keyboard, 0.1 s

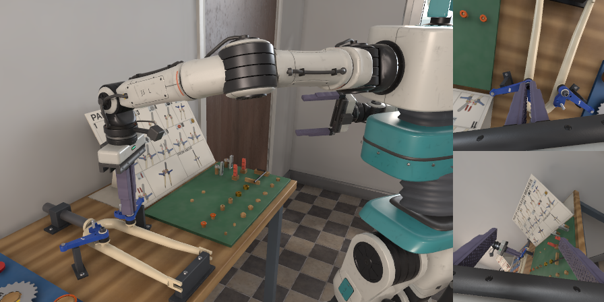R 260 311 1105, -99 4 -14, -1 95 31, 128. L -222 417 685, -1 100 0, -18 0 -98, 8. Base. Camera 513, 0 37 93, 100 -1 0

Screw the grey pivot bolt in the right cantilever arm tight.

R> d5 s8 k5 q1 L> x8
